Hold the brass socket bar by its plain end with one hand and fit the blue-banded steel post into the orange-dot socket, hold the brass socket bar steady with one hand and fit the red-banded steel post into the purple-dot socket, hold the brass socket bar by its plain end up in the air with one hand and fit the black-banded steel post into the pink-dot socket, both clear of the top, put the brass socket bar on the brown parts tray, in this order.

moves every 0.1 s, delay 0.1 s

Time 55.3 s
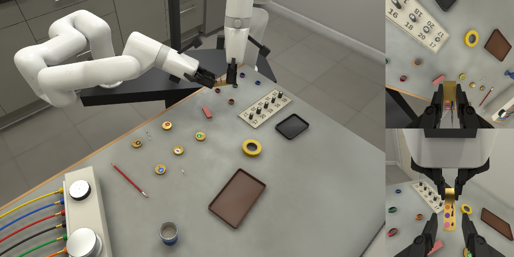C551 R512647423590534474486467407044e360650439 L529644421497594467486467407022e570577540

R469484509 L500502491500497501500
R468480509500500500506 L502505481501493503500
R468477508 L503509471502490505500
R473480508 L505512458503486507500
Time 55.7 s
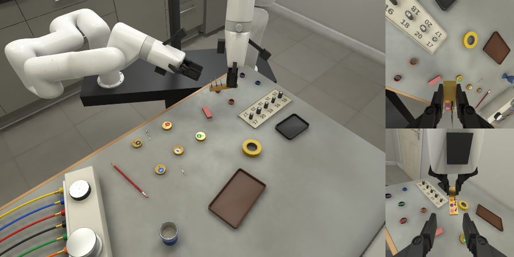C551 R500640426590534474486466407050e350648447 L529645416496595468492468406022e568576537

R480485506 L505515449503482509500
R489492503 L506517443504480510500
R495495501 L506518442504479509500
L506517441504479509500
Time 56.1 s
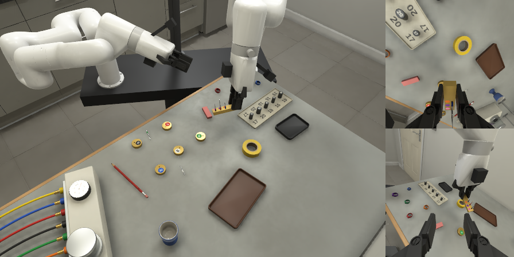C551 R493635428590534474486466407050e342644455 L532651396493596472519474405022e563574517

R500500500 L505517442504479509500
L506517441504479509500
L506518442504479509500
L505517441505479508500
